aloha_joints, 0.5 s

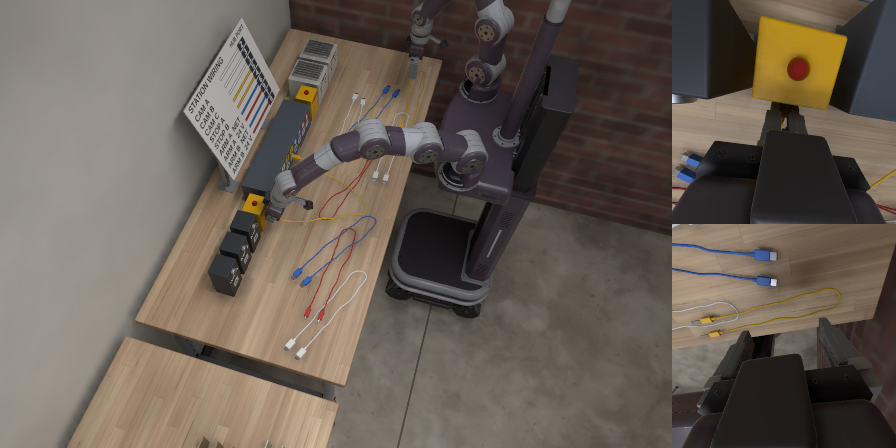R joints 22 4 15 132 0 29 -22, 296 -286 137, 0 0 -100, 0 -100 0, 94. L joints 28 63 -4 68 16 36 -40, 601 437 59, 34 -1 -94, -1 -100 1, 13. Torso joints 709. Base. Camera 130 1292 1551, 15 -50 -85, -96 -29 0
[0.490, 1.096, -0.064, 1.194, 0.284, 0.635, -0.704, 0.14, 0.387, 0.075, 0.254, 2.306, 0.001, 0.507, -0.388, 1.00, 0.709, 0.000, 0.000, 0.000]

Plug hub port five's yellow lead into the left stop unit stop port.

[0.490, 1.085, -0.055, 1.209, 0.300, 0.608, -0.718, 0.00, 0.386, 0.077, 0.254, 2.304, 0.000, 0.509, -0.386, 1.00, 0.708, 0.000, 0.000, -0.001]
